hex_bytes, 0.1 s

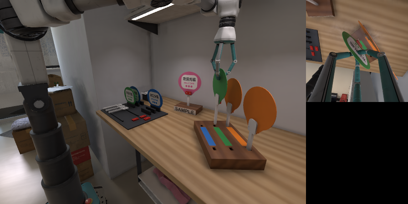R 294 104 641, -6 100 -2, 32 0 -95, 0, tips 0 -3 198, 7 4 198, -3 4 199. Base. Camera 1209, -1 31 95, 100 4 0

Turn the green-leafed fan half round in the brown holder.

8047FF838800800800DF2800800800800800800800800800800800800
